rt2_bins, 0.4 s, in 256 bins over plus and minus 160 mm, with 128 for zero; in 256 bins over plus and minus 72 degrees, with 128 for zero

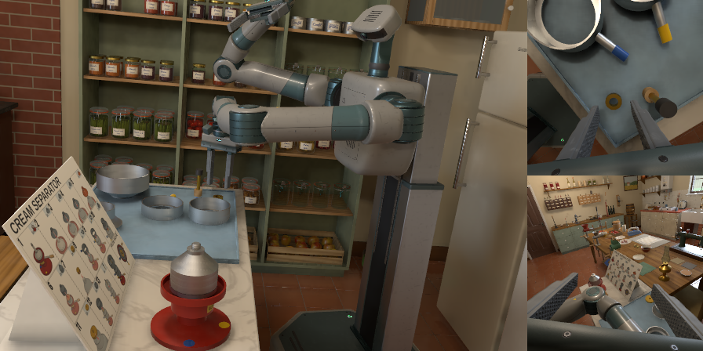R 464 -54 597, 55 77 -32, 73 -63 -27, 128. L 512 -136 69, 0 0 -100, 81 -58 0, 54. Base. Camera 801 1526 601, -25 -93 -28, -97 23 9

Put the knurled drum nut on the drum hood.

0 128 128 128 128 128 128 0 128 129 104 128 128 128 147 128 128 128
